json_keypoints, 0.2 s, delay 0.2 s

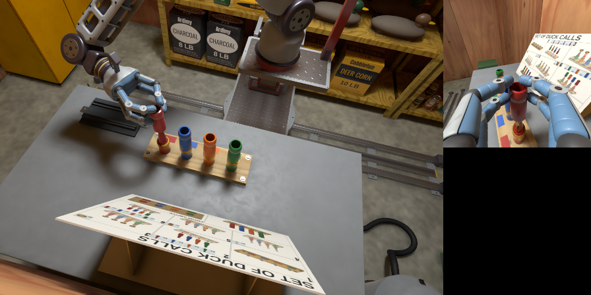R 808 -261 1061, 37 91 -17, 93 -38 0, 7, tips 18 -12 143, 18 11 143, -18 24 147, -18 -20 146. Camera 1188 -26 1583, -52 -8 -85, -26 96 6
{"arm": {"points": [763.0, -370.7, 1082.1, 795.2, -256.2, 1061.2, 820.1, -266.4, 1061.2], "thumb": [18.4, -12.5, 143.3], "index": [18.4, 10.5, 142.6], "middle": [-18.4, 24.1, 146.6], "ring": [-18.4, -20.5, 145.9]}}

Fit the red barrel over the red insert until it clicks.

{"arm": {"points": [761.8, -369.5, 1075.8, 794.5, -255.3, 1054.4, 818.9, -265.3, 1054.6], "thumb": [18.4, -12.3, 143.2], "index": [18.4, 10.0, 142.0], "middle": [-18.4, 10.6, 142.6], "ring": [-18.4, -8.2, 141.9]}}
